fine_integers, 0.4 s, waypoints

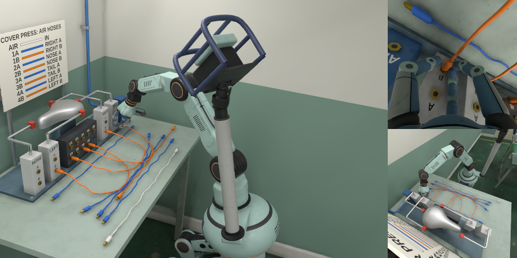R 611 -251 57, 42 0 -91, -2 100 0, 17, tips 0 -33 146, 8 4 147, -7 4 147. Base. Camera -205 1296 919, 23 -87 -44, -95 -30 10
61129,-25130,5675,-220,27058,8,1743,0,-3342,14649,752,380,14672,-724,409,14688,0,0,0

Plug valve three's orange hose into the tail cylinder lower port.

59196,-25344,5783,-1664,26415,343,0,0,-2444,14647,353,181,14671,-325,210,14687,18,4,3
